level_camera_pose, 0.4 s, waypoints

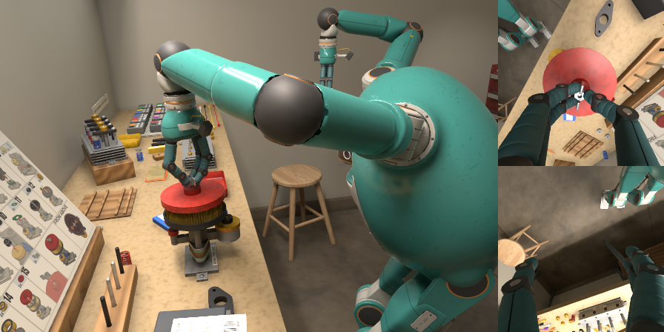R 257 293 1403, 0 100 0, -26 0 -96, 126, tips 0 -75 146, 12 74 147, -12 74 147. L -142 319 757, 0 100 0, -75 0 -66, 4, tips 0 12 145, 12 -8 146, -12 -11 147. Base. Camera 1374, -2 37 93, 100 6 0
R564573601500600500474500404126t500500500i500500500m500500500 L465580439500600500425500434004t500500500i500500500m500500500 B500500500

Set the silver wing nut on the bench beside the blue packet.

L465579439500600500474500404000t500487494i500509496m500515494
